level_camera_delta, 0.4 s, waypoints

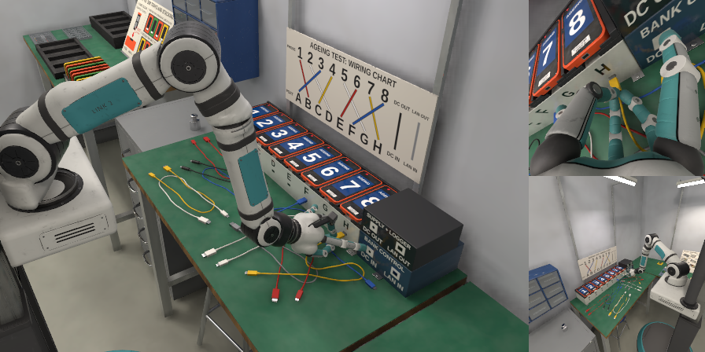R 164 818 915, 71 53 46, -45 85 -29, 1, tips 0 -5 143, 89 -29 145, 9 7 146, -8 6 145, -95 -31 143. Base. Camera 861, -1 57 82, 100 1 0

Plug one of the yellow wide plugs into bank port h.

R508499505506502491499t500499500i500500499m495498498r505499498l495498496 B500499500
